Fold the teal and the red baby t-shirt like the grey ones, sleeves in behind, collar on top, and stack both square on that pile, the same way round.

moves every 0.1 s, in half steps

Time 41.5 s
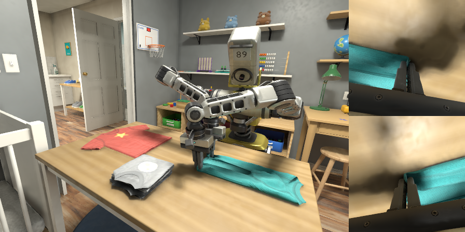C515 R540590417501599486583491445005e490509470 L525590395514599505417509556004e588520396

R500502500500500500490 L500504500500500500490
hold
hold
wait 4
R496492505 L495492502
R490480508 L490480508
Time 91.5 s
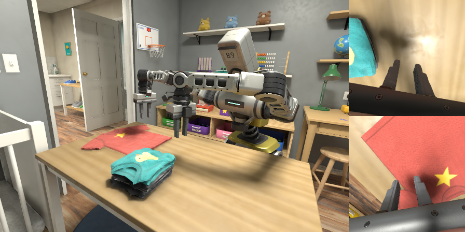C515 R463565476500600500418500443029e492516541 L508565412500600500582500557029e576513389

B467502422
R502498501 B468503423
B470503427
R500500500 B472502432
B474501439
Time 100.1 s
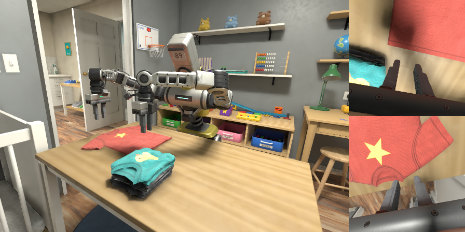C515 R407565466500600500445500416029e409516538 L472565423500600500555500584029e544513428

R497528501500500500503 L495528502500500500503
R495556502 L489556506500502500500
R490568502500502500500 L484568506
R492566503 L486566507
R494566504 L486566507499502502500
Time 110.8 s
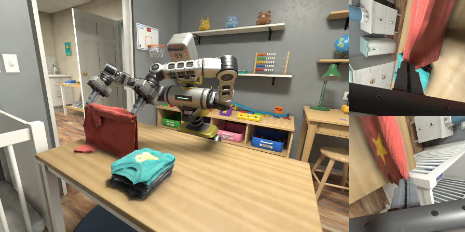C515 R399547458467574441457433440003e407519559 L462546416462574444542567561004e553499433

R536552552508498488500 L536552552510500492500e512498497
R534552551509498489500 L534552551512500492500e510500498
R534552551509498489500 L534552551512500492500e508502497
R534552551509498489500 L535554549512500492500
R534550551509498489500 L535550549510500492500
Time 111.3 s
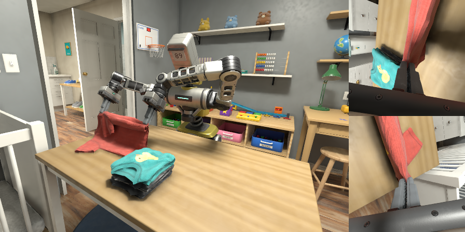C515 R408559471475580446452441435003e406526570 L471559428467581452545559567004e556500432

R532550550509498489500 L533550548510500492500
R531550547509498489500 L531548547510500492500
R528548544507498490500 L530546545510500493500
R527544541507498490500 L529544542510500493500
R526540539507498490500 L526542539510500493500
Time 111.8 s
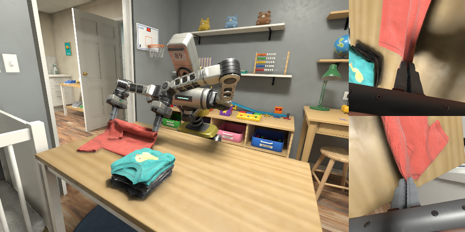C515 R416572483484586451448451430003e408534579 L479572440472587459549550572004e555502431

R524538538507498490500 L524540538510500493500
R523536535507498490500 L523538535510500493500
R521534532506498492500 L523534532509500495500e491504500
R518530528505500494500 L520530529507500494500
R516526527503500495500 L517524525504500495500
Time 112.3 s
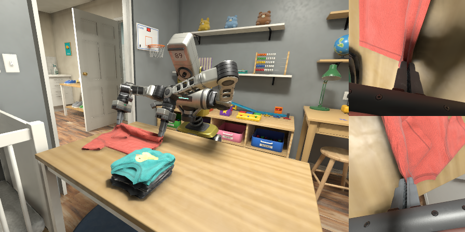C515 R423582493492589456445459427003e411540586 L486582450477591466552541575004e553504430

R515524525503498495500 L516522523503500497500
R513520519 L513520519503500497500
R512516517503500497500 L513518519503500497500
R510514516503500497500 L510516516
R509512515 L509512513503500499500
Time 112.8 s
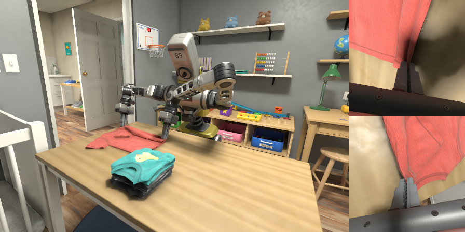C515 R426587498495590458445462425003e413544591 L489587455478592469552538576004e551506430

R505506509 L506506507
hold
R500500500
hold
R500500500501500498510 L500500500500500500510
R500498500501500498507 L500500500500500500507
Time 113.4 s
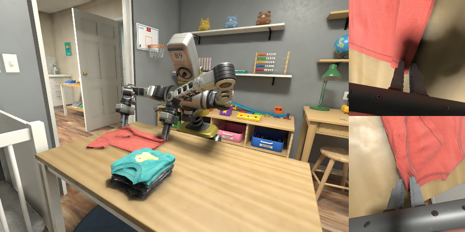C515 R427588499496591458445463425013e414544592 L490588456479593469552537577014e550506429

R500498500503500499507 L502498501500500500509
R500496500
R501494503503500499505 L501494503
R503484503504500495500 L502484505503500497503
R504474506510498493504 L506474507507500494506
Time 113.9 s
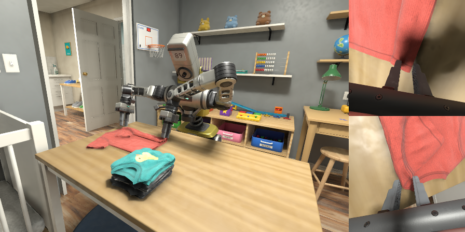C515 R427585499498592461444467424029e413544591 L490585457480593471553535577027e551506430

R504468506512498492500 L506468507510500493500
R503468499512498492500 L503468503510500492500
R489472466515500496500e475448440 L489472482513500491500
R475476431518500499500 L471474458515500491500
R468476412520500500500 L465476447516500490500
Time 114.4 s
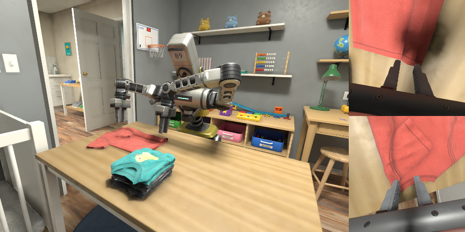C515 R425578493502596473444479420029e408532577 L488578453486597481555524580027e555506428

R469478411520500500500 L466478445514500489500
R468486408517500501500 L464488444512500492500e485514495
R467498403513500501500 L462498443510500493500
R466504403510500502500 L461502442509500495500
R466506403510500502500 L461504442509500495500
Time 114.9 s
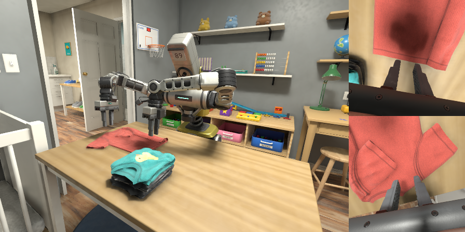C515 R415575465502599489444492418029e406520546 L477575436495600493556509582027e551512427

R466504401510500502500 L463504441507500494500
R466504403510500502500 L463504446507500494500
R468510417510500502500e539506397 L467510452506500496500
R471518429508500502500 L473516459503500497500
R468520435505500503500 L477520465503500497500
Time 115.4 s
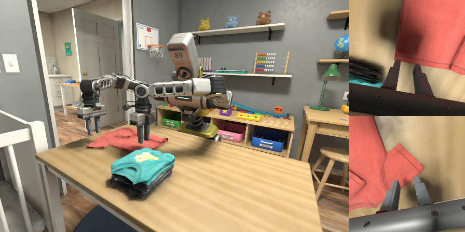C515 R407578442501600498444499417029e415521516 L468578423499600499556501583027e541518427

R470520440505500503500 L478518470
R482514463 L487512481
L496504494500500500500
hold
hold
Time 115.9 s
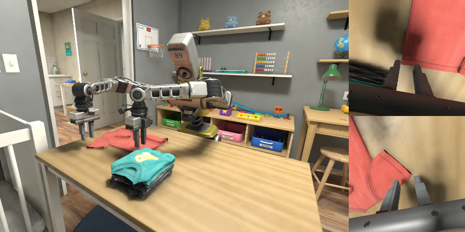C515 R404580435500600500444500417029e422525505 L466580420500600500557500583027e537521428

hold
hold
hold
R497500501
hold
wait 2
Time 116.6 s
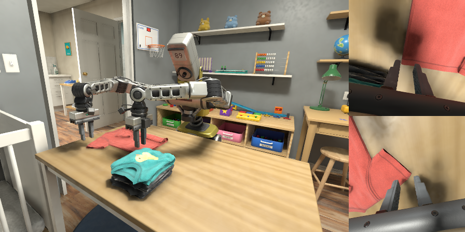C515 R403580436500600500444500417029e422525505 L466580420500600500556500583027e538521428

R500530500 L501530498
R501556503 L503556497
R501552503 L503550497
R499526502 L500526500
R500516500 L499516502
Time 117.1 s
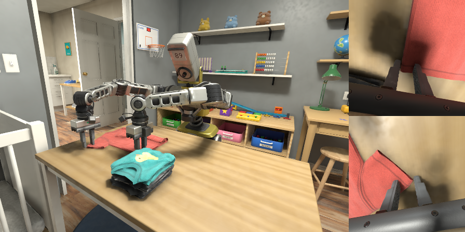C515 R403589436500600500444500417029e420529506 L466589420500600500556500583027e538526426

R500516500 L500516500
hold
L500504500
R501504503 L502504501
R503502503500500500492 L503504503500500500494
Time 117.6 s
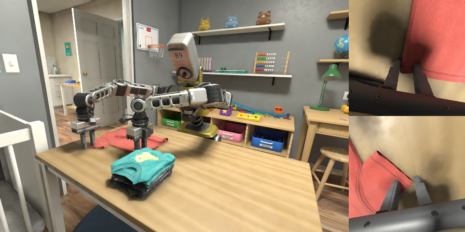C515 R403591436500600500444500417028e420530506 L466591420500600500556500583026e538526426

R504502506 L504504506
R504504506500500500490 L504504506500500500493
R504504506 L504504506
R504502506500500500493 L505504504500500500496
R504502506 L504504506
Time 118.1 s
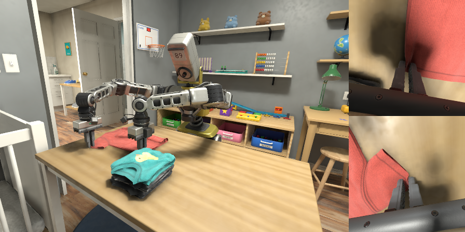C515 R404591438500600500444500417009e418529508 L467591421500600500556500583009e539526426

R502504505 L504504506
hold
hold
hold
R502502501500500500495 L502504501501500498495
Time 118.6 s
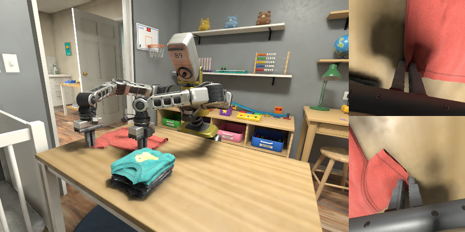C515 R405591438500600500444500417009e418529509 L468591422500600500556500583007e539526426

R502502501500500500495 L500504500501500498495
L500504500
hold
hold
L500504500500500500490
hold
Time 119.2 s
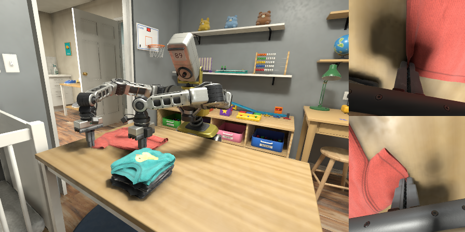C515 R405591439500600500444500417002e418529509 L468591422500600500556500583003e539526426

hold
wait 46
R503484503499500502500 L502500501497500503500
R507466510497500503500 L503494503493500506500
R511454518494500504500 L504490506490500508500
R518454528491500505500 L504488506488500508500
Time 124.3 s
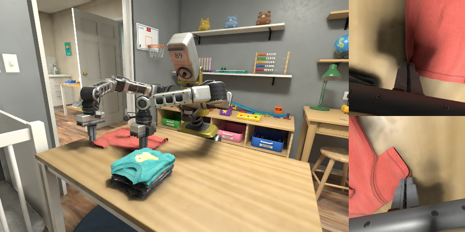C515 R407584441497600496444496417002e416525514 L468589423495600494556507582003e542524425

R524458538490500507500e479460559 L507488508485500509500e519472502
R530462545490500507500e481462564 L510488511484500510500
R536466552490500507500e482470567 L509488515484500510500
R538472557490500507500e483476571 L510492516484500510500
R541478563490500507500e484482572 L510492516483500512500
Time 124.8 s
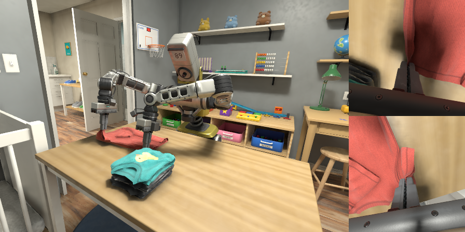C515 R415575453491599488444485418002e411516531 L471587426487597481555523580003e547517425

R545484565489500506500e486488573 L511492518483500514500
R545492565489500506500 L511494518481500513500
R542498566490500508500 L512496517482500511500
R541506563490498508500 L512498517482500511500
R540512560490498507500 L510500516482500511500
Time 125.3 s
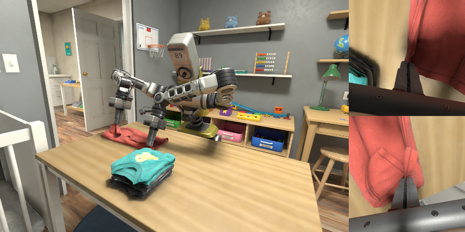C515 R428573472484596476447471421002e408515550 L474585431475590463551545574003e551511427

R538518555491500505500 L509502513484498510500
R533524548491500505500 L508502512484498510500
R526532539493500506500e498508528 L508504510484500510500
R521536532493500506500e498510519 L507506510487500509500
R516538523493500506500 L504508506490500507500
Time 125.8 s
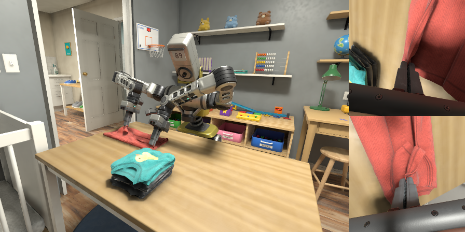C515 R435580483479593469448462423002e407519559 L476586434467582452546558568003e550509428

R509540515494500504500 L503510503491500505500
R504526506
L500502500
hold
hold
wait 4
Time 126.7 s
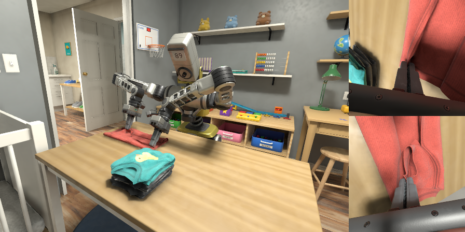C515 R436585484477591466449459424002e406521560 L476587434466579449544561566003e549510428

hold
R500500500500500500511 L500500500499500502510
R502498501 L502498501
R503498503500500500513 L503494503500500500518
R503496503 L501492503
R502494505501500498500 L504492506
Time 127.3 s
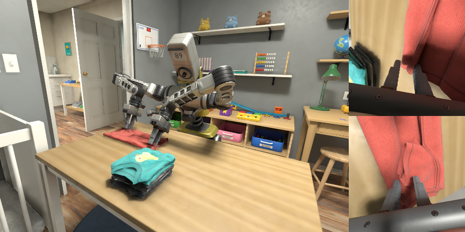C515 R436585485477591466449459424026e406521560 L477586435465579449544561565026e549509428

R511484518504504491500 L515482520507496499500e510482507
R522476530510508483500 L525472536516490499500e518476508
R520472514510516483500 L526472539520482500500
R512474488509526486503 L523478531521474503503
R509476476508532488500 L522480528520472505500
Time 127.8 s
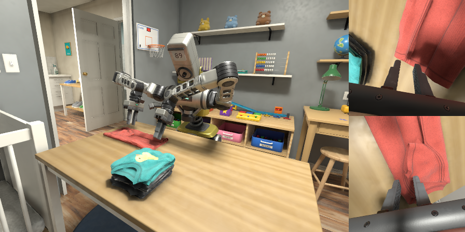C515 R440579487485596475436471429028e407518560 L482580442471585456535552578026e553505429

R510476474508532488500 L522478528519472507500
R510476474508532488500e512468459 L521476527519472507500
R509478476508528488500e511472466 L519480526519474507500
R507484485503518493500 L512488517511484505500
L505496504504494502500
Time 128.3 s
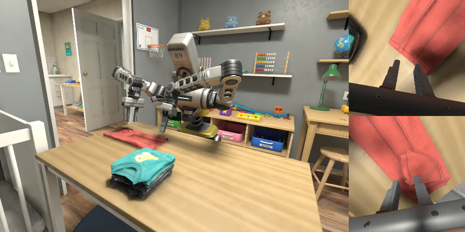C515 R443573481489598484417482447029e409511550 L487575449475590464513540591029e557503430

L500500500
hold
R500500496500502500500 L500500500500498500500
R508500473505514498500 L505500504505488503500
R518498451511528496500 L507500510513476506500
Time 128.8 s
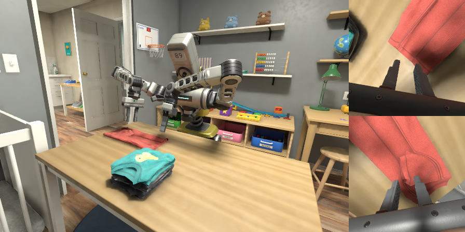C515 R443573479489598486415484451029e410510547 L487575449476590464508539592029e557503430

R524498438511534494500 L508502510514470509500
R524498438510536493500 L508500510514468509500
R522496438510536493500 L508500512514468509500
R524496438511534494500 L510500511515468507500e508496502
R524496438511534494500e541494426 L510502511515470507500
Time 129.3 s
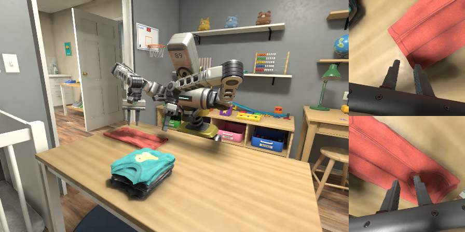C515 R449572462493600500402493480029e418506524 L490575452479593470479526594029e558504429

R525496437510534493500e543496432 L508500510516470509500
R524496438510534493500 L508500510516470509500
R524498438511536494500 L508500510515468507500
R525496437511536494500 L508500512515468507500
R528498440510534493500 L506500511514470509500
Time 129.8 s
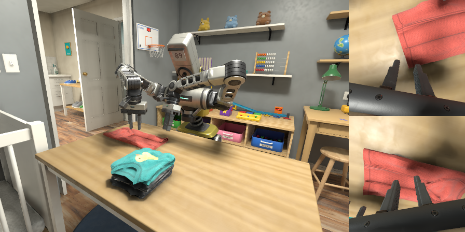C515 R456571445500599512401499512029e431508506 L492575455480595477450510586029e561504429

R537506453507534499500 L502502505512470508500
R546516466505534504500 L496506498512468508500
R550520472503532508500 L494508495512468508500
R552520473503532508500 L492508494512468508500
R552520473503534508500 L492508494512468508500
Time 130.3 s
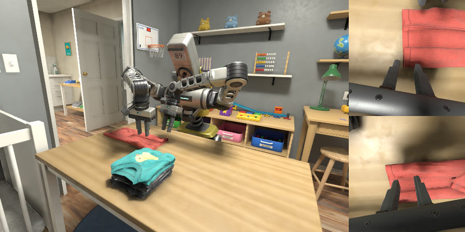C515 R468575436502599517410495542029e443512494 L491576455479596482427497568029e562506427

R549520474501532507500 L494508495510470507500
R530512483500520504500 L497504497505482503500
L498502499502494501500
R500500500
L500500500
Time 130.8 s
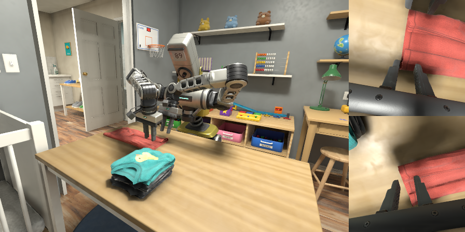C515 R475577432501598518417491556029e450514489 L490578455478596483418491557029e561507427

R500500500
hold
R500510500 L500510500e497496503
R501528498 L497528501
R501542498 L497540501
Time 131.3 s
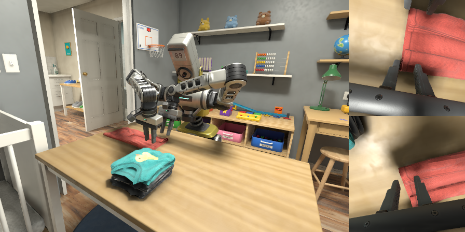C515 R475580432501598518417491556029e449515489 L490580455478596483418491557029e560507427

R503546499 L497546501
R503538499 L497538501
R500526500 L499526502
R500518500 L500516500
R500516500 L500514500
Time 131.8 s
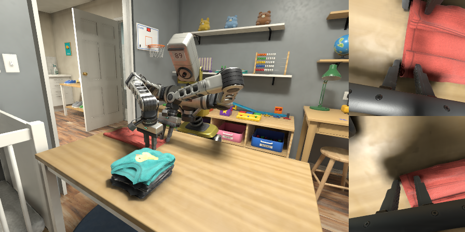C515 R475589432501598518417491556029e449519487 L490589455478596483418491557029e557511426

R500512500 L500512500
hold
R497502501 L500502500
R497502503 L497504501
R494502504500500500493 L494504504500500500493
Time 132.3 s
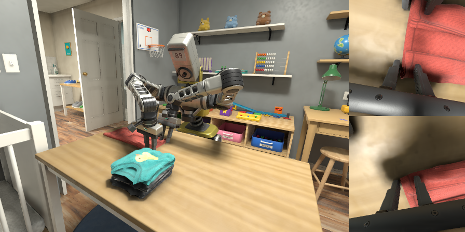C515 R475590432501598517417491555029e448520487 L489590455478596483418491557028e556511425

R494502504 L494502504
R492502503500500500489 L495504502501500498493
R494502504 L494504504
R494502504501500498494 L494504504500500500495
R494502504 L494504504
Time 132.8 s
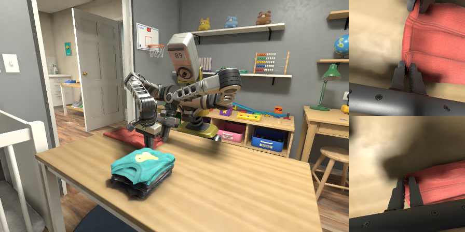C515 R473590433502598517417492555010e447519488 L488590456478596484418491557011e555511426

R495502502
hold
hold
R499502502500500500495 L499504502499500497495
R499502502500500500495 L499504502499500497495
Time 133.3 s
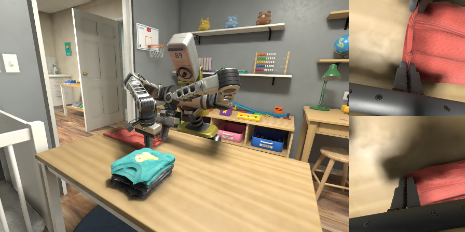C515 R473590433502598517417492556004e446519489 L487590456478596483418492557005e554511426

hold
hold
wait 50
R507492494 L507494494
R513480491 L513482491
R517468488 L518472489
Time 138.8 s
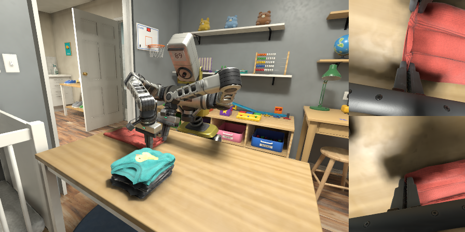C515 R474589433502598518417492556004e447519488 L488589456479596483418492557004e556510426

R517464488498500499500 L518464489499500497500
R517462486497500497500 L519460487497500497500
R519458487498500495500e521482498 L520456485497500497500e531476510
R522450486496500494500e520480500 L522452486496498494500
R522444486496500494500 L523446484496498494500
